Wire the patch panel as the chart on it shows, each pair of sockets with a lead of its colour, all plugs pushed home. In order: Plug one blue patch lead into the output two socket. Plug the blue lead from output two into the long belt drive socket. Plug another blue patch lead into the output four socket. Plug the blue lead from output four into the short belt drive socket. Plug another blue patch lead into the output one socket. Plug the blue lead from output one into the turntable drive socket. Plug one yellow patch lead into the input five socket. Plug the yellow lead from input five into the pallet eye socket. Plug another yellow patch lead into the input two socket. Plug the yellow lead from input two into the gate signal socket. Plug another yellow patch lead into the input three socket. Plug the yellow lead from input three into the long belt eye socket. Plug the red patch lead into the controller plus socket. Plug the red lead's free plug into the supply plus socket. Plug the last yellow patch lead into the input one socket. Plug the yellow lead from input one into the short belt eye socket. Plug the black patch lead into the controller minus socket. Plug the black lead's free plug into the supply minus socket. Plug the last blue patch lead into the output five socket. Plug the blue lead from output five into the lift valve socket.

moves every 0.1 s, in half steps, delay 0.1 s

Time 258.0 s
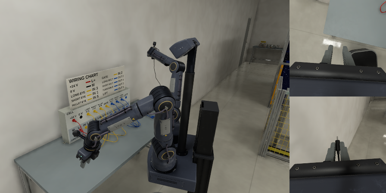C522 R522565699506525597600500494011e560573581 L429662428467593517545500589026e519574427

R481380507512456500500
R484402505510464501500
R488428503507474500500
R491454501506484499500
R497476499504492500500
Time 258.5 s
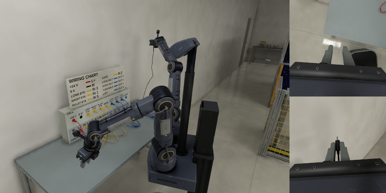C522 R518542701478518596598500522011e555574583 L429662429467593517545500589026e519574427

hold
R503498498
hold
hold
hold
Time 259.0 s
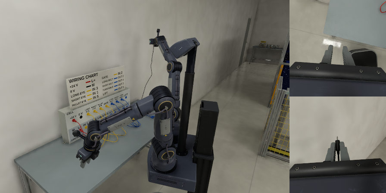C522 R518542701477517596597500523011e555574583 L429662429467593517545500589026e519574427

hold
hold
hold
hold
hold
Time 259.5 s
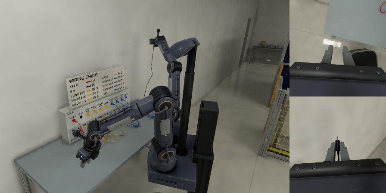C522 R518542701477517596597500523011e555574583 L429662429467593517545500589026e519574427

hold
hold
hold
hold
hold
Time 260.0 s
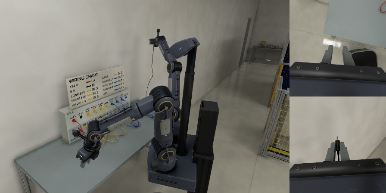C522 R518542701477517596597500523011e555574583 L429662429467593517545500589026e519574427

hold
hold
hold
hold
hold
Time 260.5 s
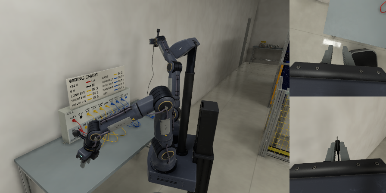C522 R518542701477517596597500523011e555574583 L429662429467593517545500589026e519574427

hold
hold
hold
hold
hold
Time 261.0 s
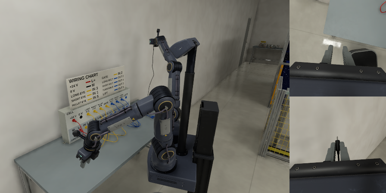C522 R518542701477517596597500523011e555574583 L429662429467593517545500589026e519574427

hold
hold
hold
hold
hold
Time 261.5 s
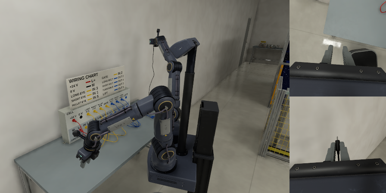C522 R518542701477517596597500523011e555574583 L429662429467593517545500589026e519574427

hold
hold
hold
hold
hold
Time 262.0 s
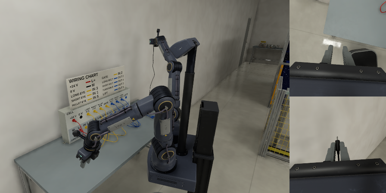C522 R518542701477517596597500523011e555574583 L429662429467593517545500589026e519574427

hold
hold
hold
hold
hold
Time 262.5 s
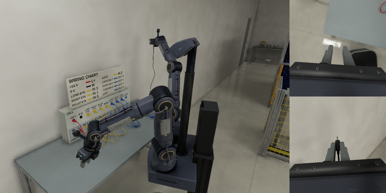C522 R518542701477517596597500523011e555574583 L429662429467593517545500589026e519574427

hold
hold
hold
hold
hold
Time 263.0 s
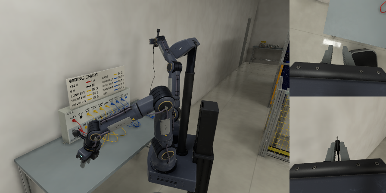C522 R518542701477517596597500523011e555574583 L429662429467593517545500589026e519574427

hold
hold
hold
hold
hold
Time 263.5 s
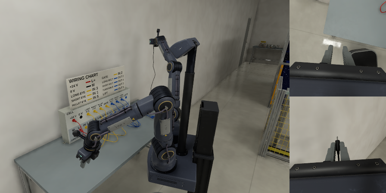C522 R518542701477517596597500523011e555574583 L429662429467593517545500589026e519574427

hold
hold
hold
hold
R496498481500496500500
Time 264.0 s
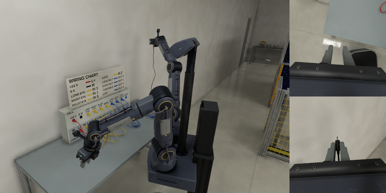C522 R518542701477517596597500523011e555574583 L429662429467593517545500589026e519574427

R491500461500492500500
R486500432498486501500
R481502412498482501500
R476502389498478501500
R472502375500474500500
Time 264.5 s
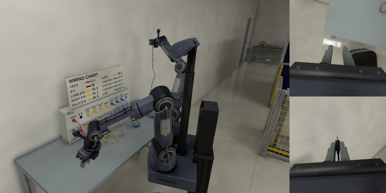C522 R514542686467517593594500533011e569574578 L429662428467593517545500589026e519574427

R470502367500474500500
R468502364500474500500
R465504363499472498500
R466504365499472498500
R468504364497472499500
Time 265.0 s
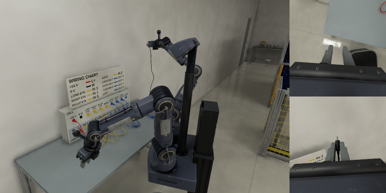C522 R505543648445517582583500556011e593580572 L429662428467593517545500589026e519574427

R469504366498472501500
R467504367498472501500
R465508368499474498500
R460522375498476497500
R455540385495480496500e505504504
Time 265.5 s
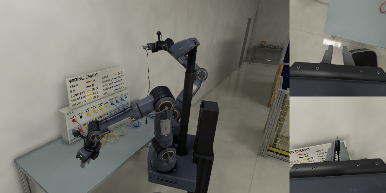C522 R496545614428517567568500573011e599584570 L429662428467593517545500589026e519574427

R445564409493486495500
R436588426492492491500
R436600440491496489500
R435604443491498489500
R435606443491498489500
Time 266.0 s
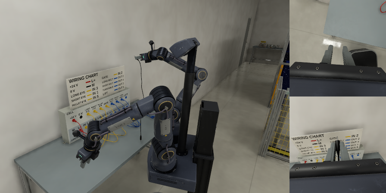C522 R481566594425526561563500578011e596581570 L429662428467593517545500589026e519574427

R436604445492498491500
R436604445492498491500
R436602445492498491500
R436604445491498489500
R439602445491498492500
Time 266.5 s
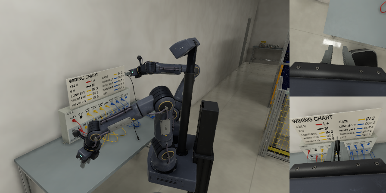C522 R464593580427536558562500578011e580575574 L429662428467593517545500589026e519574427

R438606444491498492500
R435606443492498491500
R435604443491498489500
R438602444492498491500
R439600443492496491500
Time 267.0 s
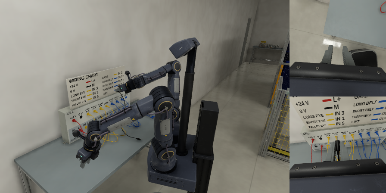C522 R447620565430547554561500579011e545575584 L429663428467593517545500589026e519574427

R437604442492496491500
R437602442492498491500
R439602443492498491500
R439602443492498491500
R440600444492498491500
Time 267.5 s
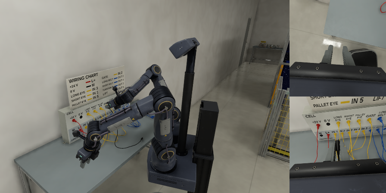C522 R430648550434556550560500580011e511586580 L429663428467593517545500589026e519574427

R439600445492498491500
R438604444492498491500
R439600445492498491500
R438602444492498491500
R433600448492496491500e428582456
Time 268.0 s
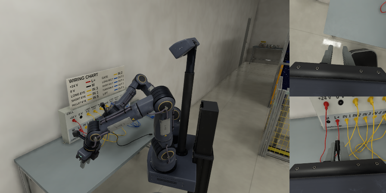C522 R413674536439565545559499580011e488603568 L429663428467593517545500589026e519574427

R429598458493496492500e438586460
R421584483493498495500e450582469
R411570510495498496500e461576481
R402552543496498498500e467572496
R401538561
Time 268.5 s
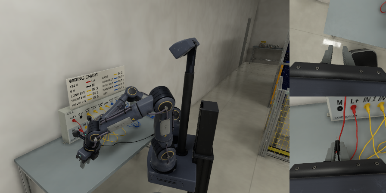C522 R392696533443571542558499581011e475624561 L429663428467593517545500589026e519574427

R415524565
R431516556
R450508541
R468502528
R481498520
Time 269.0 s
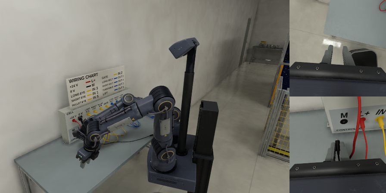C522 R375701544442571541558500582011e472634560 L429663428467593517545500589026e519574427

R489498513
hold
R499498503
hold
hold
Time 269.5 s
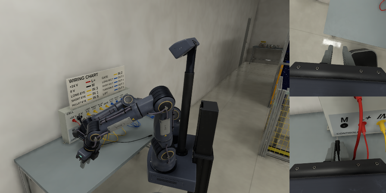C522 R374701546442570541558500582011e472635560 L429663428467593517545500589026e519574427

hold
R504498502500502500500
R503500510
R502506524
R500510537
R496510541
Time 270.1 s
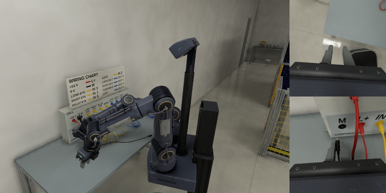C522 R374703550443571542559500581011e472636562 L429663428467593517545500589026e519574427

R490508536
R485504527
R483500519
R487498514
R490496510
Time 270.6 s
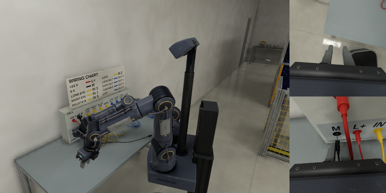C522 R370704556443571542559500581011e471639563 L429663428467593517545500589026e519574427

R490498510
R490498510
R489496513
R487492514
R486492515502500503500
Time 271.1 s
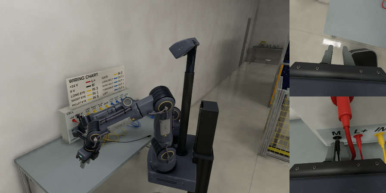C522 R367704558443571541558500581011e471641562 L429663428467593517545500589026e519574427

R484492516503500505500
R482492517504500507500
R482492517
hold
hold
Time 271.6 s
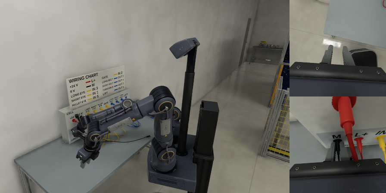C522 R366704559443571542559499581011e470643560 L429662428467593517545500589026e519574427

R493494508
R499494505501500506515e504496511
R500494504e503500512
hold
hold
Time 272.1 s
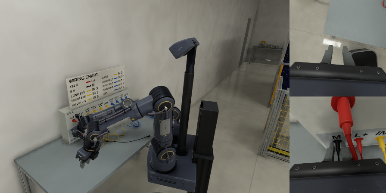C522 R365704559442570542559500581024e471643562 L429663428467593517545500589026e519574427

R504496500 L506498503
R512484493 L512502516499506498500
R526472485 L520508535498514497500
R548462468 L531516558496524493500
R569460456 L542520577492532491500
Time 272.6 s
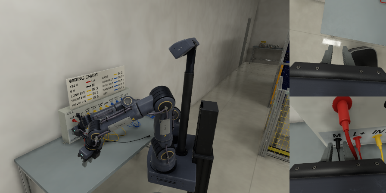C522 R370699556441569543559500581026e472636565 L432665435471594518553500585026e520574427

R588456440 L553526596491540489500
R603454431e526426513 L559530611491544489500
R615452439497498495500 L562532616491546492500
R618450460490494487500 L561532615492548493500
R620448496485492478500 L561532615493548495500
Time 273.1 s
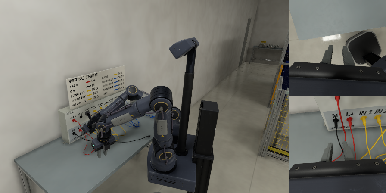C522 R393689542442570541557500582026e478620568 L445672459485597519579501562026e518574427

R622446524480490470500 L562532616493548495500
R619448547478488462500e580444599 L561532617494548497500
R618446557477484460500e588456601 L561534617496548498500
R618448564477484460500e595462593 L560532616499548498500
R617448567481484463500e601466578 L560532616502548499500
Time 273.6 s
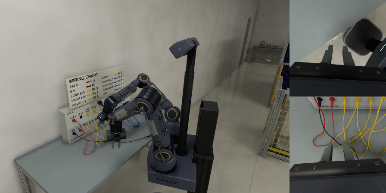C522 R426674553464591519547500588026e502600594 L462682492497599517598500518026e500576431

R610452571484484468500e601472564 L560530616504546500500
R604460581488484475500e605474555 L560532616507546500500
R600466590492482482500e614472545 L560532616511548498500
R595472597495482487500e619470531 L560532616512548497500
R589478603498482492500e624470514 L561530617518548494500
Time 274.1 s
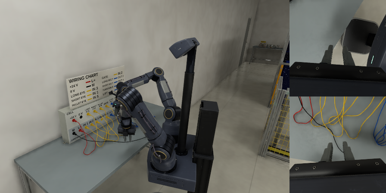C522 R452665574480598507533500594026e532592607 L477690522506597522597500476026e480583449

R583482607499482498500e625468497 L562530619523546491500
R579486609502482503500e623456461 L562530619528546488500
R574490612502482508500e604438417 L562528616530546485500
R570494614503482512500e576432387 L565528617532548479500
R562496612505482516500 L562526616530548476500
